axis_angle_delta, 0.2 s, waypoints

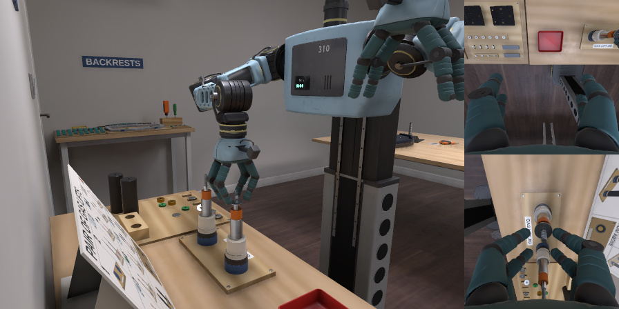R 415 60 179, 0 0 -100, 100 1 0, 32, tips 19 -24 131, 19 24 131, -19 22 131, -19 -22 131. L 321 372 412, 0 0 -100, 0 -100 0, 112, tips 19 66 131, 19 -66 131, -19 -66 131, -19 66 131. Base. Camera 758 632 416, -50 -84 -21, -86 51 0

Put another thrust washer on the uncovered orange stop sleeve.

right position: 0.0 0.0 0.0; gripper: 3.7; thumb: -0.1 -0.3 0.0; index: 0.0 0.3 0.0; middle: 0.0 0.4 0.0; ring: 0.0 -0.4 0.0
left position: 0.0 0.0 0.0
base: 0.0 0.0 0.0
